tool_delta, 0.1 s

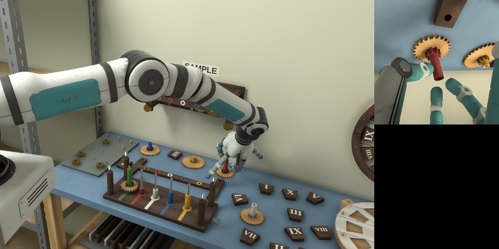R 188 616 1033, -16 85 51, -45 -52 72, 26, tips 0 -21 147, 111 -36 131, 12 17 146, -12 17 146, -112 -36 129. Base. Camera 688, 3 43 90, 100 -6 0

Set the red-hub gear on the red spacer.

R500500503500500500501i503499497m501501501r500500500l500500500 B500500500
